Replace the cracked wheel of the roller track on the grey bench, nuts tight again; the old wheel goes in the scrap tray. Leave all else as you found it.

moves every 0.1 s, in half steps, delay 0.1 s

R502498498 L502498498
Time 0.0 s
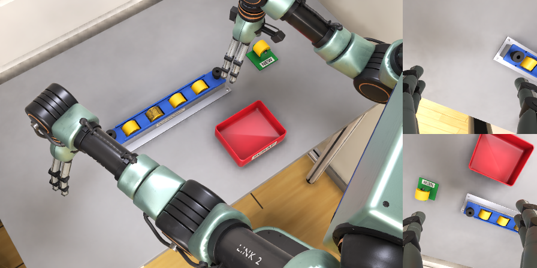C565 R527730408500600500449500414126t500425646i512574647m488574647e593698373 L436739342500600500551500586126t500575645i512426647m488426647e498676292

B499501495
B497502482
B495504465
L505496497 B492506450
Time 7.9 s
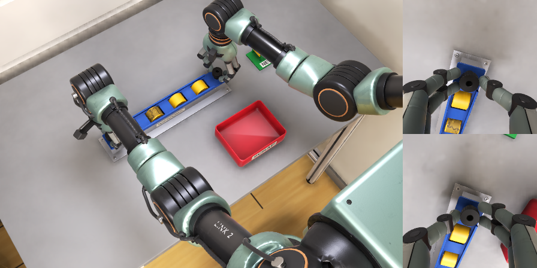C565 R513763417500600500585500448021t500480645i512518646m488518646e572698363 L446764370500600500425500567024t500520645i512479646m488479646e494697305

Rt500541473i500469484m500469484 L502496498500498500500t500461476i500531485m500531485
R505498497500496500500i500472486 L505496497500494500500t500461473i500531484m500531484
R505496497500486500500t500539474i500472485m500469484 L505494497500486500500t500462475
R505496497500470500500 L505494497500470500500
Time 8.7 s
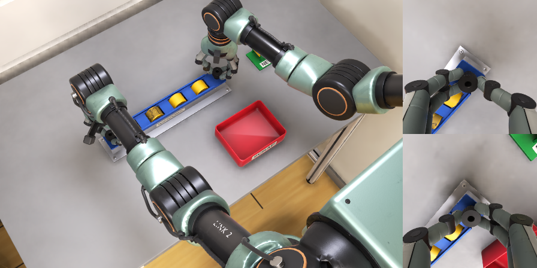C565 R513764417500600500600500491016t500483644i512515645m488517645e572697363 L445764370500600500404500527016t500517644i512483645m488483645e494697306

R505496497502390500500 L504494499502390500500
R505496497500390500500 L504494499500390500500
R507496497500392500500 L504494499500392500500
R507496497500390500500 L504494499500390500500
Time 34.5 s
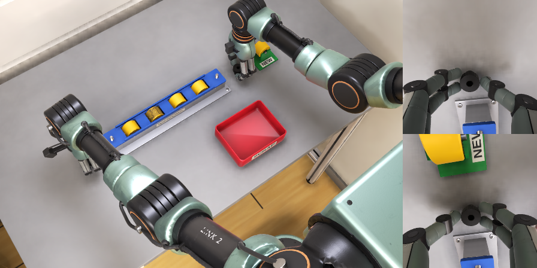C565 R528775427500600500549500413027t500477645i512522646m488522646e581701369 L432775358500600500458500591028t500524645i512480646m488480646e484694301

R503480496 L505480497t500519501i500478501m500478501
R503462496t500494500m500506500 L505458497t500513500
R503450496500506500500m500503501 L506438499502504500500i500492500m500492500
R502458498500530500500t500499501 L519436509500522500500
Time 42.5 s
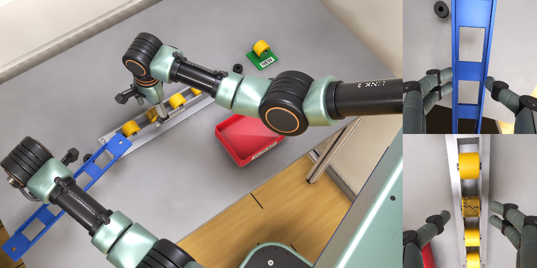C565 R471761387501600501442500581056t500463646i512535646m488536647e543692353 L426753326504600505577500436041t500528644i512470646m488470646e487698275

hold
hold
hold
hold
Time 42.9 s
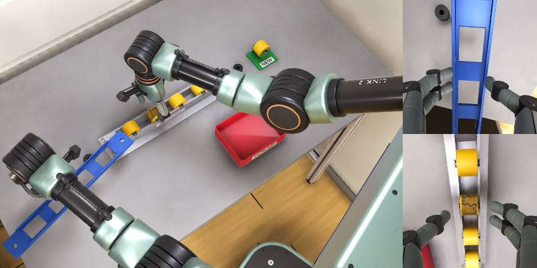C565 R472761388500600500442500582056t500463646i512535646m488536647e544692353 L426753327503600504576500436041t500528644i512470646m488470646e487698275

hold
L504496501
hold
Rt500502500i500499501m500498500
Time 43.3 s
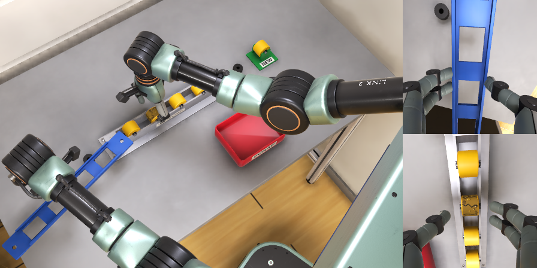C565 R472761388501600500442500582056t500463646i512535646m488536647e543692353 L426753327503600504577500436041t500528644i512470646m488470646e487698275

R506512499t500510500i500490501m500490500 L502496498
R508530501t500512500i500488500m500488500
R508534501500502502500t500513500i500488500m500488500
R504524501t500506499i500495499m500495499
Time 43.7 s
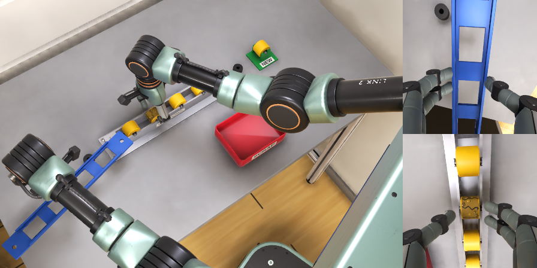C565 R472766388500600500443500582034t500474646i512525647m488525647e544691354 L426753327503600504576500436041t500528644i512470646m488470646e487698275

R504514499t500514495i500488497m500489497
R504502499500500500500t500505500i500495500m500495500
Rt500504499i500497499m500497499
Rt500520492i500484495m500484495
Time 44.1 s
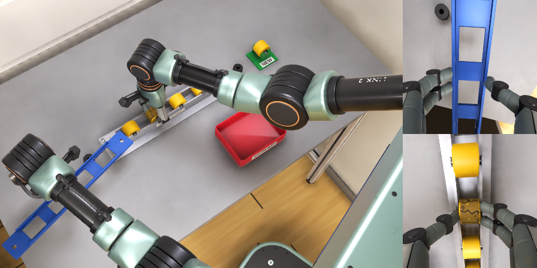C565 R472768388500600500443500582027t500478645i512522647m488522647e543691355 L426753327503600504576500436041t500528644i512470646m488470646e487698275

Rt500535480i500472488m500472488
Rt500540474i500467484m500467484
R504492499i500466484m500466484
R504484499i500466483m500466483
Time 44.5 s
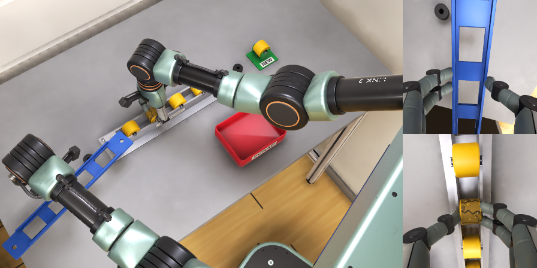C565 R472768388500600500443500582023t500481644i512521646m488521646e543691355 L426753327503600504576500436041t500528644i512470646m488470646e487698275

R504474499t500538476i500465483
R504466499
R509452497498498502500
R517438497493498503500
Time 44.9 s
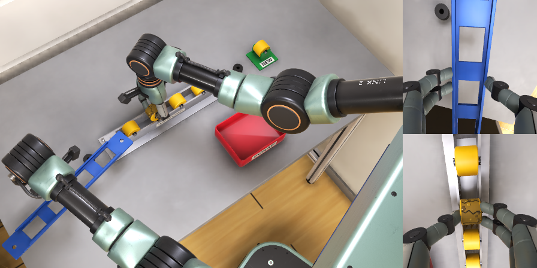C565 R473762388500600500443500582023t500481644i512521646m488521646e544692354 L426753327503600504576500436041t500528644i512470646m488470646e487698275

R542448492491486503500
R573470489491468503500
R595490487493450505500
R606496484494436509500 Lt500461481i500535486
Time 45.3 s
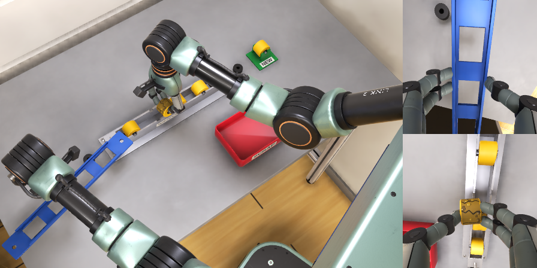C565 R486754386497600494427502568023t500482644i512521646m488521646e555704348 L426753327503600504576500436041t500528644i512470646m488470646e487698275

R612500481496424510500
R612502481500420510500
R614504482503420509500
R612504481505422509500
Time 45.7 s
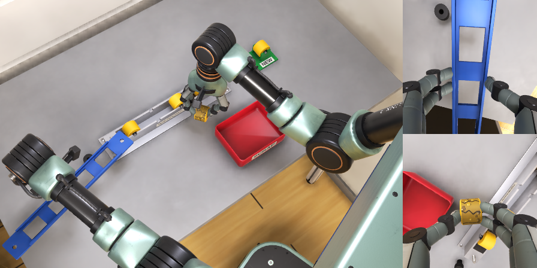C565 R506754382493599491403496524023t500482644i512521646m488521646e570714342 L426753327503600504576500436041t500528644i512470646m488470646e487698275

R608502483507422509500
R606504482509422509500
R594508484509426507500
R562520490507440505500
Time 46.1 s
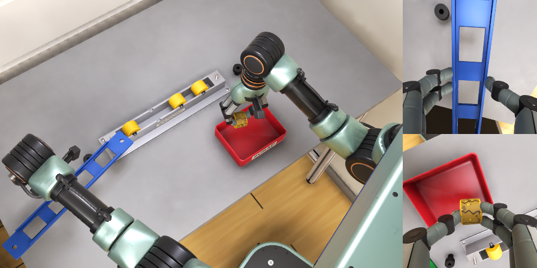C565 R529755378491599492406489467023t500482644i512521646m488521646e592721337 L426753327503600504576500436041t500528644i512470646m488470646e487698275

R533524493506458503500
R512514498502480500500
Rt500537477i500465482m500465482 L500498498
hold
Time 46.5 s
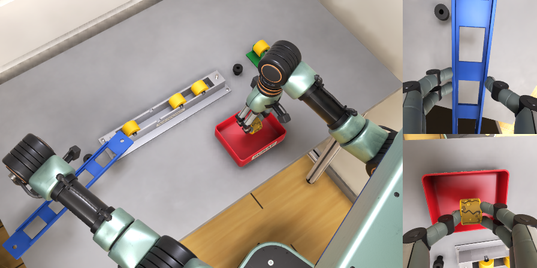C565 R535759378491599493418489444023t500481644i512521646m488521646e602722335 L426753327503600504576500436041t500528644i512470646m488470646e487698275

hold
R503510496
R503526496
R503540496
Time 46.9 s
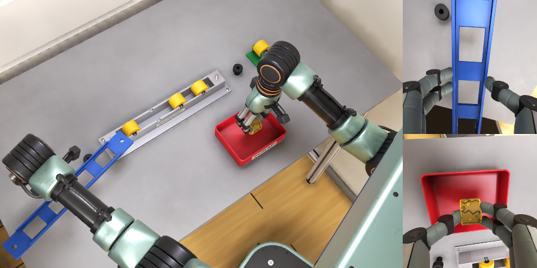C565 R535760377491599493418489444023t500481644i512521646m488521646e602722335 L426753327503600504576500436041t500528644i512470646m488470646e487698275

R500546498
R501542496
R503530496
R502512498
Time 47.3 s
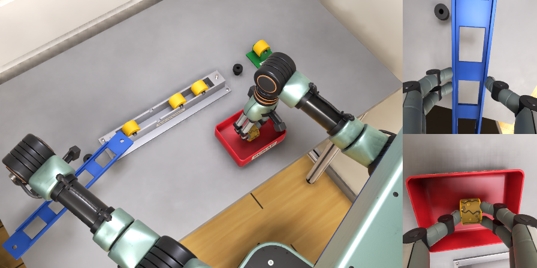C565 R535770377491599493418489444023t500481644i512521646m488521646e603722333 L426753327503600504576500436041t500528644i512470646m488470646e487698275

hold
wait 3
R500498498
hold
R500498498
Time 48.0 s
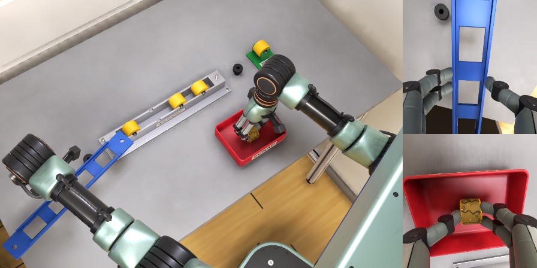C565 R535771377491599493418489444023t500481644i512521646m488521646e603722333 L426753327503600504576500436041t500528644i512470646m488470646e487698275

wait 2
Rt500529485i500472488m500473488
R502496500t500511496i500490497m500490497
Rt500499500i500501500m500501500
Rt500498500i500502500m500502500
Rt500498500i500503500m500503500
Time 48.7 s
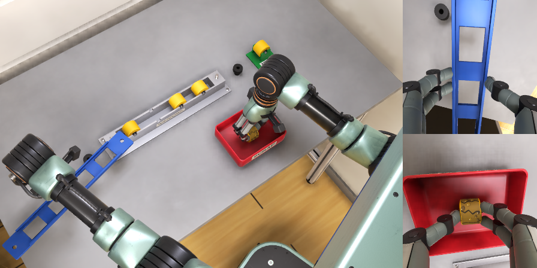C565 R535770377491599493418489444026t500480644i512522646m488522646e603722333 L426753327503600504576500436041t500528644i512470646m488470646e487698275

R500496498t500497500i500504500m500504500
R500492498t500486501i500512500m500512500
R502482498
R502464500
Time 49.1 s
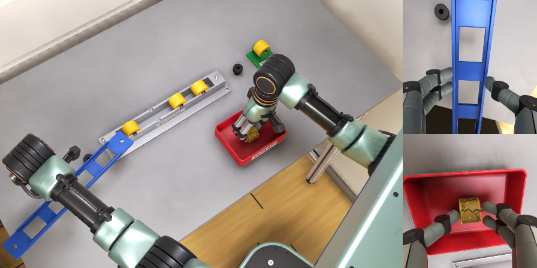C565 R535769377491599493418489444043t500471645i512530647m488530647e603722333 L426753327503600504576500436041t500528644i512470646m488470646e487698275

R503448507500502500500t500495500
R509446534500518498500
R514450563499536496500
R517472588497552493500
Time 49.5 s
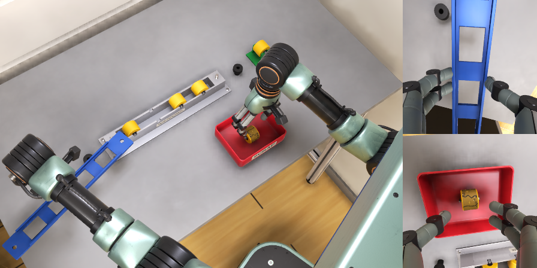C565 R536759382491599494413490452055t500463645i512536646m488536646e604721343 L426753327503600504576500436041t500528644i512470646m488470646e487698275

R517490600497564493500
R519498600497568493500
R518496602499572494500
R519496600501572494500
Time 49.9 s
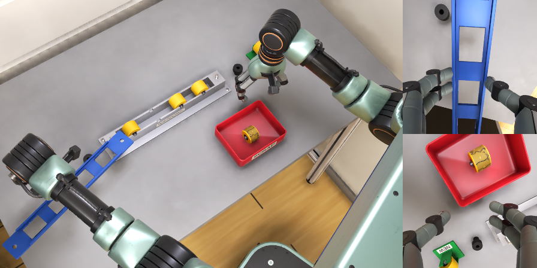C565 R539757400494600495401493490056t500463645i512536646m488536646e607717359 L426753327503600504576500436041t500528644i512470646m488470646e487698275

R519498600501572494500
R519498598501570494500
R518498602501570494500
R517500596503570496500
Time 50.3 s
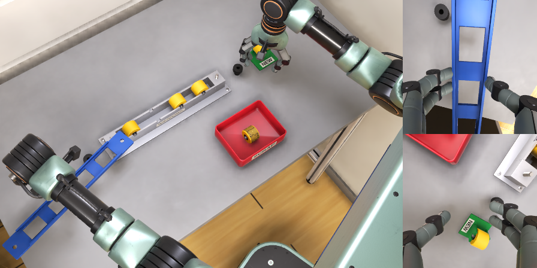C565 R543757422497600497409498541056t500463645i512536646m488536646e606710375 L426753327503600504576500436041t500528644i512470646m488470646e487698275

R517502586503568496500
R513510561503558496500
R508516538505544497500
R504512515504524499500
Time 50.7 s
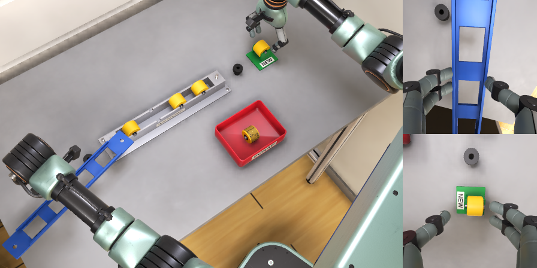C565 R546759441499600498439501579056t500463645i512536646m488536646e602704384 L426753327503600504576500436041t500528644i512470646m488470646e487698275

hold
hold
hold
hold
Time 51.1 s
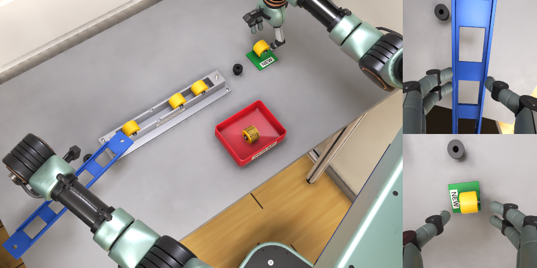C565 R546760443500600500448500585056t500463645i512536646m488536646e601704384 L426753327503600504576500436041t500528644i512470646m488470646e487698275

hold
R501496496
R501496494
hold
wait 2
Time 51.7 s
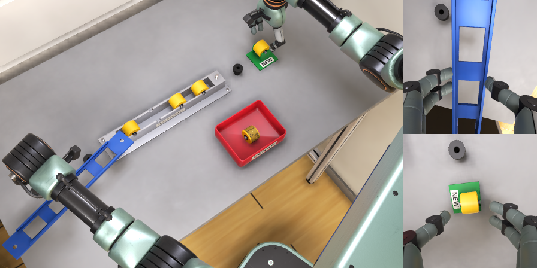C565 R546760443500600500448500585056t500463645i512536646m488536646e601704384 L426753327503600504576500436041t500528644i512470646m488470646e487698275

R499518496500494500500t500508500i500492500m500492500
R495538493500490500500t500512500i500488500m500488500
R497536493500492500500t500512500i500488500m500488500
R500522498t500511500i500488500m500488500
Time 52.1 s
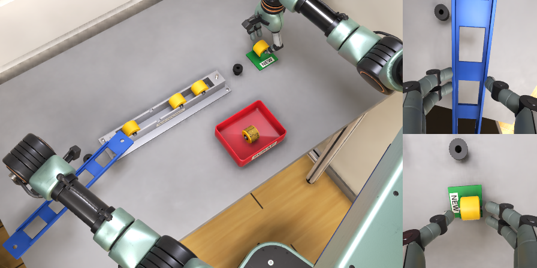C565 R546766442500600500444500583039t500471645i512528647m488528647e600705383 L426753327503600504576500436041t500528644i512470646m488470646e487698275

Rt500504499i500496499m500496499
Rt500518494i500486496m500486496
Rt500532483i500475489m500475489
Rt500540475i500467484m500467484
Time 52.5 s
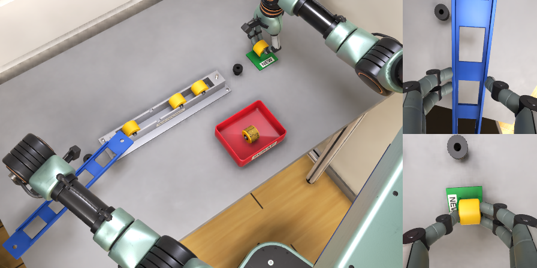C565 R546768442500600500443500582025t500479644i512521646m488521646e599705382 L426753327503600504576500436041t500528644i512470646m488470646e487698275

Rt500538476
Ri500466483m500466483
R501490496i500465483m500465483
R501482496
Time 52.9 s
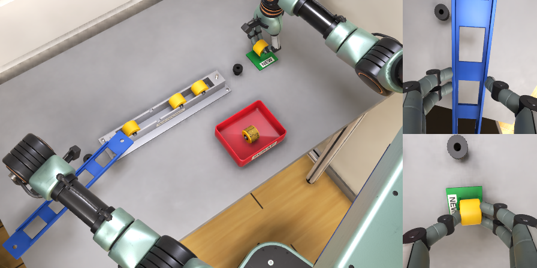C565 R546768442500600500443500582023t500481643i512521646m488522646e599705382 L426753327503600504576500436041t500528644i512470646m488470646e487698275

R503470496
R501462496
R497450495
R488440488
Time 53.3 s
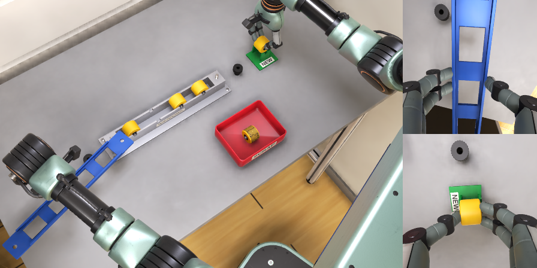C565 R545762442500600500443500582023t500481643i512521646m488521646e600705383 L426753327503600504576500436041t500528644i512470646m488470646e487698275

R461450467
R433474447
R419490437
R416494432
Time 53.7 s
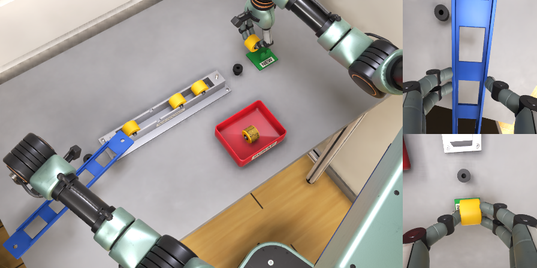C565 R533754433500600500443500582023t500481643i512521646m488521646e591707379 L426753327503600504576500436041t500528644i512470646m488470646e487698275

R416496432500498500500
R417498434
R417500434
R417500434
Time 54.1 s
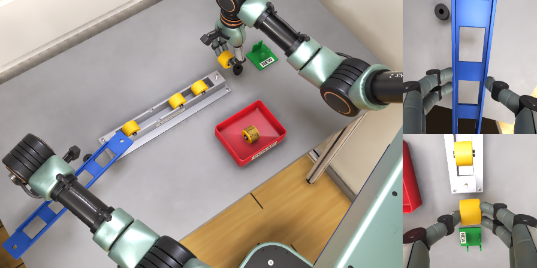C565 R515754419500600500443500582023t500481643i512521646m488521646e576708369 L426753327503600504576500436041t500528644i512470646m488470646e487698275

R417498434
R417498434
R416498432
R417498434
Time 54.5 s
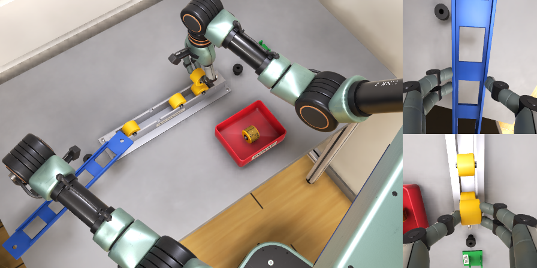C565 R496754406500600500443500582023t500481643i512521646m488521646e561705359 L426753327503600504576500436041t500528644i512470646m488470646e487698275

R417498434
R419500437t500536478
R424504440
R433510447
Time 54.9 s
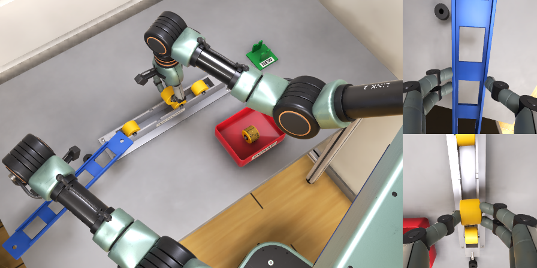C565 R478755392500600500443500582023t500481643i512521646m488521646e548697353 L426753327503600504576500436041t500528644i512470646m488470646e487698275

R457522463500498502500
R482528483
R499520494
hold
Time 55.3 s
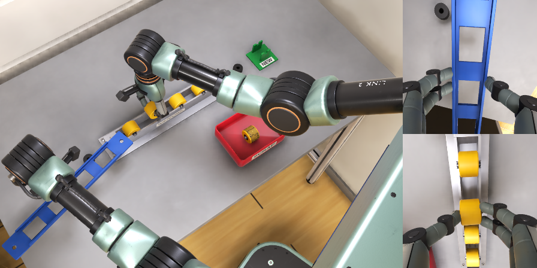C565 R472760387500600500442500581023t500481643i512521646m488521646e544692353 L426753327503600504576500436041t500528644i512470646m488470646e487698275

hold
hold
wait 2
R504498501
R506498503
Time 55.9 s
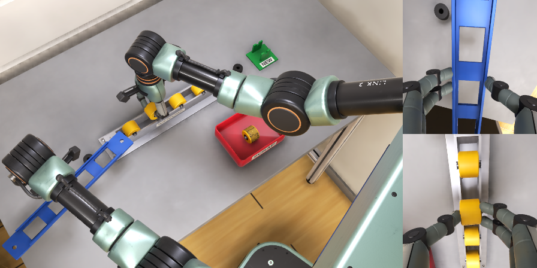C565 R472760387500600500442500581023t500481643i512521646m488521646e544693353 L426753327503600504576500436041t500528644i512470646m488470646e487698275

hold
R504496499
hold
hold
R503510496500502500500
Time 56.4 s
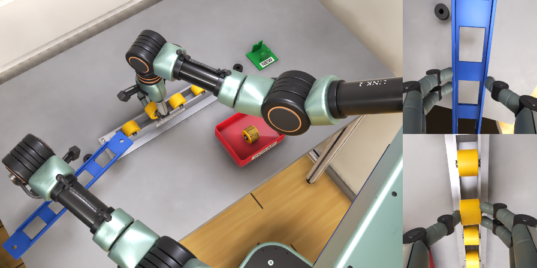C565 R472761388499600500442500581023t500481643i512521646m488521646e544693353 L426753327503600504576500436041t500528644i512470646m488470646e487698275

R503522496
R503524496
R503522496
R504518499
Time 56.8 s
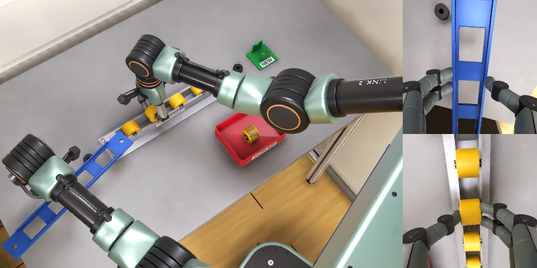C565 R472765387500600500443500582023t500481643i512521646m488521646e544692354 L426753327503600504576500436041t500528644i512470646m488470646e487698275

R504514499
R505508497500500500500
hold
hold
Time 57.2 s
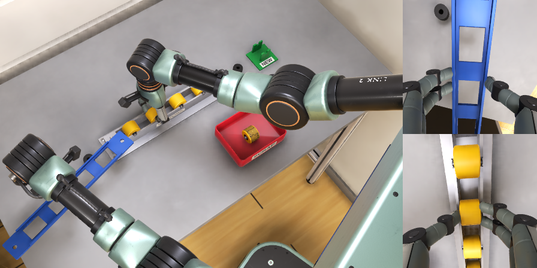C565 R472768388500600500443500582023t500481643i512521646m488521646e543690355 L426753327503600504576500436041t500528644i512470646m488470646e487698275

hold
Rt500529485i500473488m500473488
Rt500510496i500490497m500490497
R503500496t500499500i500501500m500501500
Rt500498500i500502500m500502500
